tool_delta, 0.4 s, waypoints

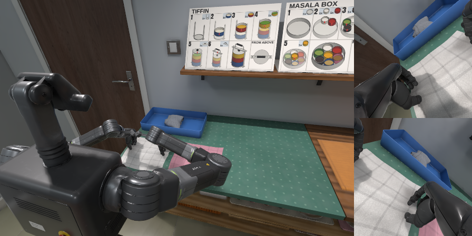R -114 714 764, 1 100 2, 31 -2 95, 30, tips 15 18 124, 21 50 125, 4 75 126, -13 59 122, -28 61 109. L -307 713 827, 2 100 2, -31 3 -95, 24, tips 15 -15 125, 21 -55 126, 3 -54 126, -12 -47 122, -28 -49 110. Base. Camera 1509, -4 55 83, 100 7 0

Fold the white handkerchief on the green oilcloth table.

R500500500500500500496t500499500i500497499m500491500r500491500l500490500 L500501500500500500482t500486499i500505499m500504499r500500500l500500500 B500500500
